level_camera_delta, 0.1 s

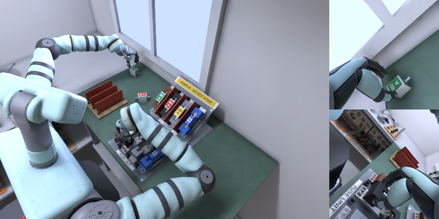R -160 711 471, 9 99 -10, -66 13 74, 33, tips 12 17 104, 18 62 105, 4 62 105. L -182 729 979, 0 100 0, -58 0 -82, 43, tips 12 -11 104, 18 -67 105, 3 -67 105. Base. Camera 803, 0 76 66, 100 0 0

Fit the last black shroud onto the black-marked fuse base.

R500502501502501499485t501514497i500492499m499495499 L499518499500501500501t500500500i500500500m500500500 B500500500
